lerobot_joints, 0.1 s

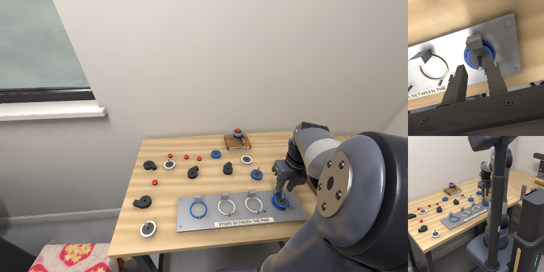R joints 30 8 104 0 68 -30, 340 -157 90, 0 1 -100, 0 -100 -1, 28. Torso joints 366. Base. Camera 26 146 584, 78 -7 -62, -9 -100 0
{"j1.pos": 29.5, "j2.pos": 8.1, "j3.pos": 103.7, "j4.pos": 0.3, "j5.pos": 68.5, "j6.pos": -29.6, "grip.pos": 25, "t1.pos": 365.5, "forward.pos": 0.0, "left.pos": 0.0, "turn_left.pos": 0.0}

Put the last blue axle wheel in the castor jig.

{"j1.pos": 24.6, "j2.pos": 11.8, "j3.pos": 97.8, "j4.pos": 0.3, "j5.pos": 70.5, "j6.pos": -24.1, "grip.pos": 25, "t1.pos": 365.5, "forward.pos": 0.0, "left.pos": 0.0, "turn_left.pos": 0.0}
